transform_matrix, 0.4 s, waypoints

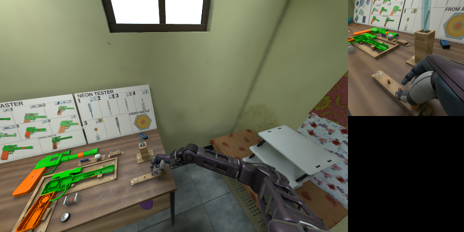R 420 32 34, -37 60 -71, 85 53 0, 6, tips 13 26 105, 13 52 105, 6 37 63, -9 34 56, -18 32 50. Base. Camera 136 -16 561, 79 -13 -60, -16 -99 0
matrix: -0.374 0.848 -0.375 0.420 0.602 0.530 0.598 0.032 0.706 -0.002 -0.708 0.034; gripper: 0.006; thumb: 0.013 0.026 0.105; index: 0.013 0.052 0.105; middle: 0.006 0.037 0.063; ring: -0.009 0.034 0.056; little: -0.018 0.032 0.050
base: 0.000 0.000 0.000

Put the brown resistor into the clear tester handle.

matrix: -0.374 0.849 -0.374 0.417 0.602 0.529 0.598 0.037 0.705 -0.002 -0.709 0.024; gripper: 0.007; thumb: 0.013 0.025 0.105; index: 0.013 0.053 0.105; ring: -0.009 0.034 0.055; little: -0.018 0.033 0.050
